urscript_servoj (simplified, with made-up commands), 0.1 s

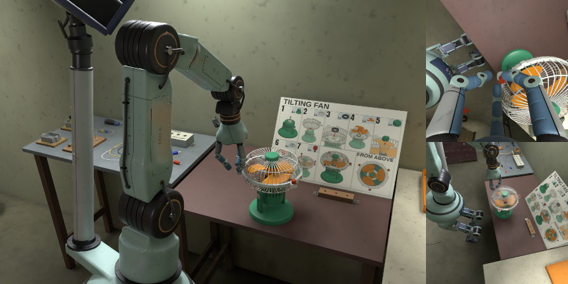R joints -7 -10 126 -5 51 58, 317 23 185, 4 -4 -100, 67 -74 6, 21, tips 0 -19 147, 16 9 146, -16 10 147. Torso joints 130. Base. Camera -505 -633 797, 66 60 -45, 65 -76 -5
servoj([-0.1148, -0.1829, 2.2009, -0.0939, 0.8844, 1.0116])
rq_move(217)
set_thumb([0.000, -0.019, 0.147])
set_index([0.016, 0.009, 0.146])
set_middle([-0.016, 0.010, 0.147])
set_torso([0.130])
set_base([0.000, 0.000, 0.0000])

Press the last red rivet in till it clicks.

servoj([-0.1011, -0.1673, 2.1987, -0.0938, 0.8696, 0.9986])
rq_move(218)
set_base([0.000, 0.000, 0.0001])
